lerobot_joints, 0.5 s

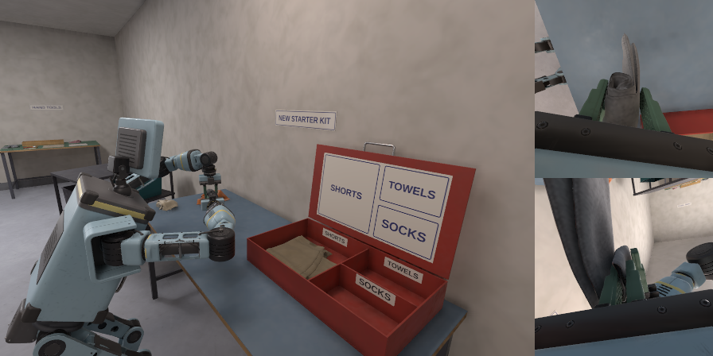R joints 119 34 -90 107 47 0 41, 540 72 1089, 29 96 -1, -96 29 0, 8. L joints 144 20 -93 75 110 -100 -51, 558 99 1086, 1 -1 -100, 95 -31 1, 44. Torso joints 368. Base. Camera -8 -1190 1561, 57 78 -26, 81 -59 1
{"right_j1.pos": 118.6, "right_j2.pos": 34.0, "right_j3.pos": -89.9, "right_j4.pos": 107.4, "right_j5.pos": 47.4, "right_j6.pos": -0.1, "right_j7.pos": 41.3, "right_grip.pos": 7, "left_j1.pos": 143.6, "left_j2.pos": 19.6, "left_j3.pos": -92.9, "left_j4.pos": 75.0, "left_j5.pos": 110.2, "left_j6.pos": -100.0, "left_j7.pos": -51.1, "left_grip.pos": 40, "t1.pos": 367.9, "forward.pos": 0.0, "left.pos": 0.0, "turn_left.pos": 0.0}

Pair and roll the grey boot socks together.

{"right_j1.pos": 118.6, "right_j2.pos": 34.0, "right_j3.pos": -89.9, "right_j4.pos": 107.4, "right_j5.pos": 47.5, "right_j6.pos": -0.1, "right_j7.pos": 41.4, "right_grip.pos": 5, "left_j1.pos": 143.6, "left_j2.pos": 19.6, "left_j3.pos": -92.9, "left_j4.pos": 75.0, "left_j5.pos": 110.2, "left_j6.pos": -100.0, "left_j7.pos": -51.1, "left_grip.pos": 37, "t1.pos": 367.9, "forward.pos": 0.0, "left.pos": 0.2, "turn_left.pos": 0.0}
